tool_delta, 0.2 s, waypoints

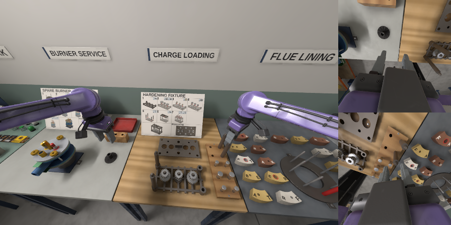R 302 441 346, -1 100 0, 83 0 56, 33. L -284 417 325, 0 100 0, 98 0 -19, 47. Base. Camera 1484, 0 63 78, 100 0 0

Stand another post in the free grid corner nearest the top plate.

R497508507499500500500 L500499500 B500500500
